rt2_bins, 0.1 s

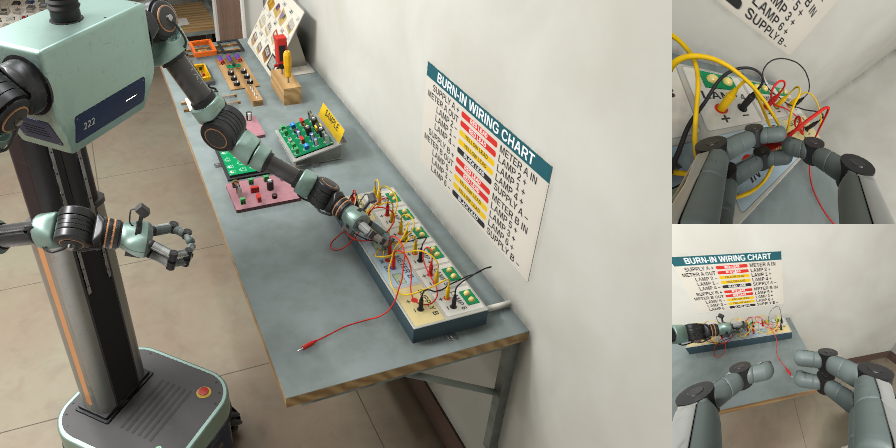R 420 -146 324, 78 54 -32, 57 -82 0, 19, tips 0 -19 130, 12 17 131, -12 17 131. L 686 297 105, 93 -25 -27, -2 -76 64, 0, tips 0 6 130, 12 -6 132, -12 1 129. Base. Camera 1165 -1034 1197, -35 73 -59, 90 43 0

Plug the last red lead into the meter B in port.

0 128 128 128 128 128 128 218 128 128 128 128 128 128 128 128 128 128 128 128 128 128 128 255 128 128 128 128 128 128 128 128 128 128 128 128
